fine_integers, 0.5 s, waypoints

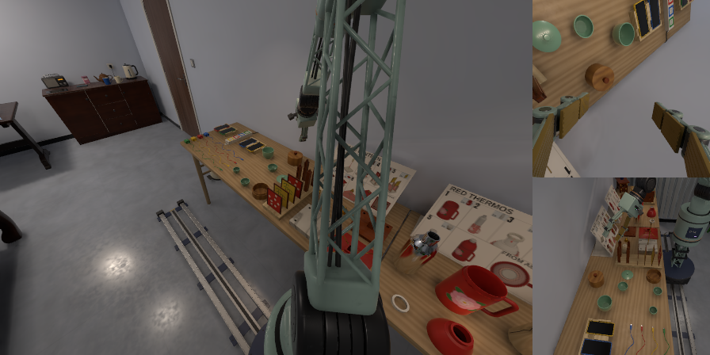R 642 -684 350, 45 -51 -73, 61 -42 67, 118. Camera 42 152 825, 56 -52 -64, -68 -73 0
64208,-68394,35012,21597,10550,2544,11757

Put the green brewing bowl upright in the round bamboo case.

75409,-69006,30855,17795,17366,276,11756
